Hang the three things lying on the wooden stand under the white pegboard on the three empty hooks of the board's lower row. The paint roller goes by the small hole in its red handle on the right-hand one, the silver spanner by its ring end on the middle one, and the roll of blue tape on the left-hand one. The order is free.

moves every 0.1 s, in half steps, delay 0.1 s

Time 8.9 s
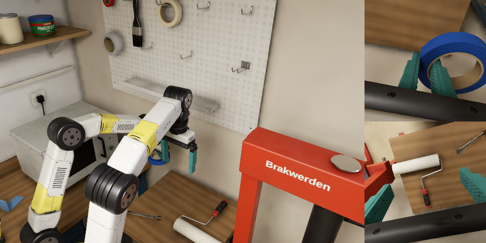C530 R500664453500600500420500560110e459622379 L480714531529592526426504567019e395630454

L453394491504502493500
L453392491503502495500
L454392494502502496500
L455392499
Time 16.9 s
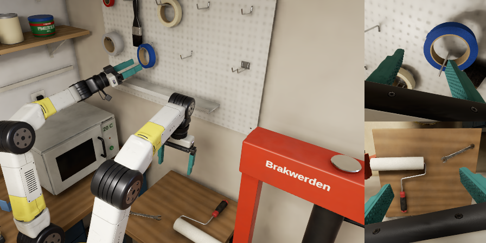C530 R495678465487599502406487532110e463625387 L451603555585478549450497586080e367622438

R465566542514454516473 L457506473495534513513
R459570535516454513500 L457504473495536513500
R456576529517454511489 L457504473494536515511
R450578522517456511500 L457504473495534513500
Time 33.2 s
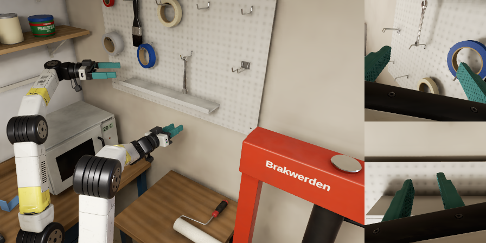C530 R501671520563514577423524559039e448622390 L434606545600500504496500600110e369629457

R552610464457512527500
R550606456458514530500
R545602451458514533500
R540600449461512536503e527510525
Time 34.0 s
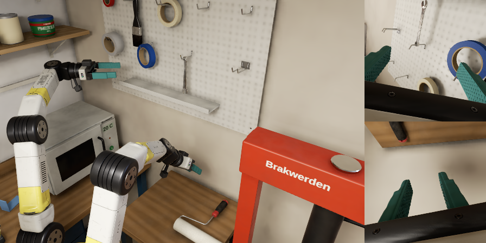C530 R520718499547580538422518559045e460626398 L434606545600500504496500600110e369629457

R538600436480504535500
R540596440484502530500
R545594444489502526500
R546594450495500522500
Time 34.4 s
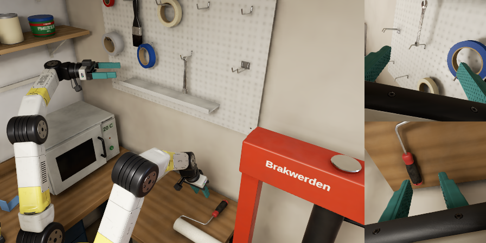C530 R529740486528593526420507560045e473632402 L434606545600500504496500600110e369629457

R543588461499500515500
R533576472499500511500
R517552484
R509528491501500503500
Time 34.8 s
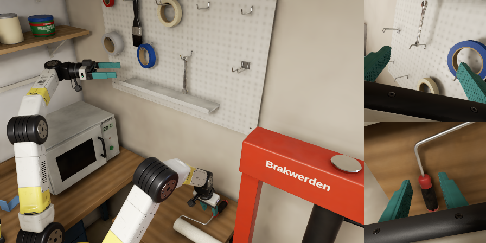C530 R537757480519595525420501560045e485639405 L434606545600500504496500600110e369629456

R502510496
hold
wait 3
R498498499
R497498501
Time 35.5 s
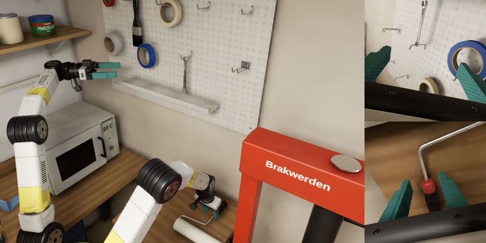C530 R537759480518595525420500560045e486640405 L434606545600500504496500600110e369629456

hold
hold
hold
R499504497
R499508497
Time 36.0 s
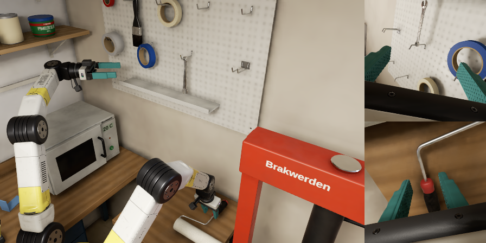C530 R537759480518595525420500560045e486640405 L434606545600500504496500600110e369629456

R499516497
R498524495
R498530495
R499530497
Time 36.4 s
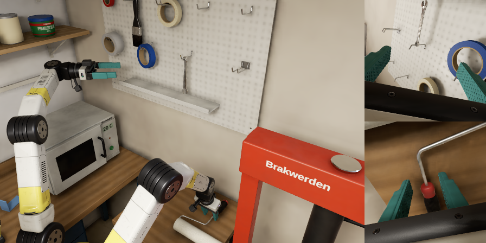C530 R537763480518595525420500560045e487642407 L434606545600500504496500600110e369629456

R499528497
R499522497
R499514497
R501508498
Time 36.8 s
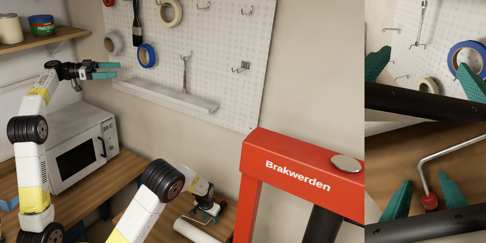C530 R536769480518595525420500560045e489644409 L434606545600500504496500600110e369629456

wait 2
R499498497500500500460
R499498497500500500460
R499498497500500500460
hold
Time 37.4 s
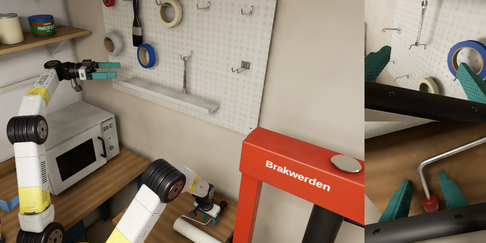C530 R537770480518595525420500560045e489644410 L434606545600500504496500600110e369629456

hold
R498498499501500498469
hold
hold
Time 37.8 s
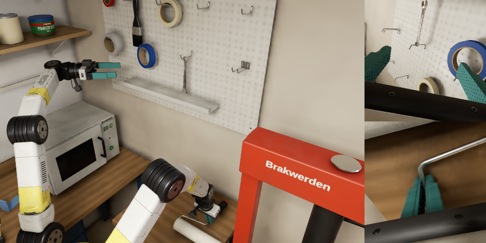C530 R537770480519595525420500559005e488644410 L434606545600500504496500600110e369629456

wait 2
R501488498
R500474500500500500500
R499448502499500502500
R501420503498500504500
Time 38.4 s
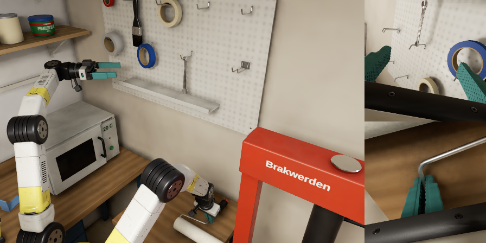C530 R537766480519595525420500559005e487642408 L434606545600500504496500600110e369629456

R502398501
R500388500
R497384496
R497384494501500498500
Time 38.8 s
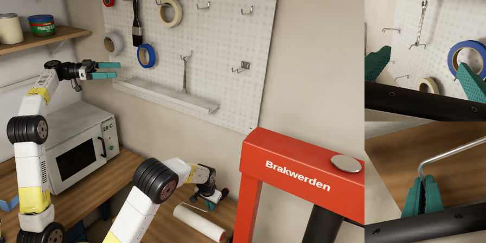C530 R537744481518595524420500560005e481634399 L434606545600500504496500600110e369629456

R494384490505498496500
R493386487505498496500
R492386485505500496500
R490386484505500498500
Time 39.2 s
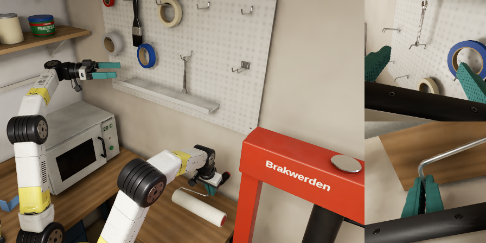C530 R535718479520594527419501559005e472628389 L434606545600500504496500600110e369629457

R490386484505500498500
R492386485
R491386486501498498500
R490386488
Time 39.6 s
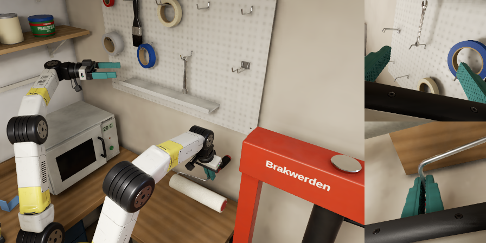C530 R534693475522593530419500559005e467625383 L434606545600500504496500600110e369629457

R490386488
R490386488
R493386487501500498500
R493386487504500497500
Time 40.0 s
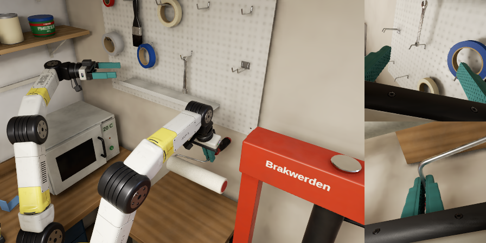C530 R531667473522593530419501558005e466625383 L434606545600500504496500600110e369629457

R490386484506498497500
R490386479508498493500
R492388476512500490500
R491388473515500488500
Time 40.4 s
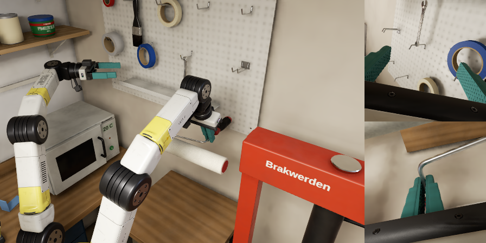C530 R530641470526590535418501557005e466625385 L434606545600500504496500600110e369629457

R492388469521500486500
R492388464525500482500
R495390461530500477500
R500394469533500476500
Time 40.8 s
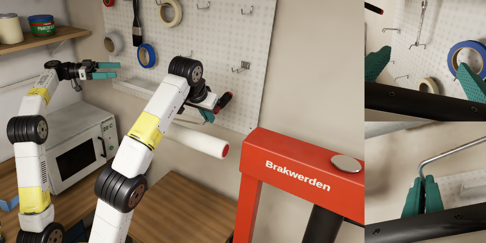C530 R528617463537579550418502557005e461623377 L434606545600500504496500600110e369629457

R513418489528500481500
R523448512518498487500
R526476527510500494500
R523496530504500497500
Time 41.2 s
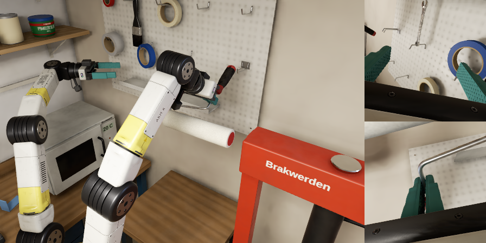C530 R531601463545564563418502557005e461623377 L434606545600500504496500600110e369629457

R517500520
R509500509
R504500502
hold
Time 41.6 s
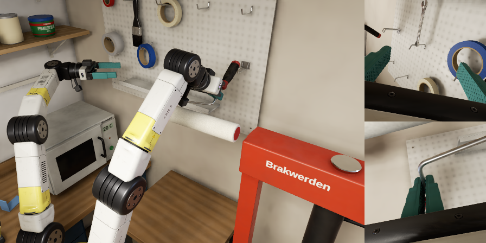C530 R535602467546563563418502557005e463624380 L434606545600500504496500600110e369629457

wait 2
R497498496
hold
R499500497
R502502501
R504502502
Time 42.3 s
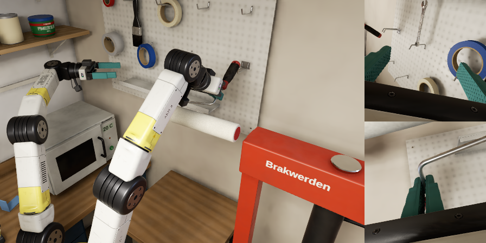C530 R535602468546563563418502557005e464624381 L434606545600500504496500600110e369629457

R504504505
R504508505
R504510505
R505510503
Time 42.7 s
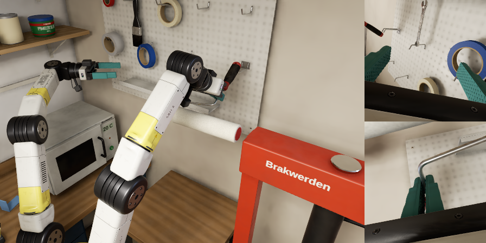C530 R536604470546563563418502557005e464624381 L434606545600500504496500600110e369629457

R504512502501500503500
R504514502
R504512502
R504512502501500498500
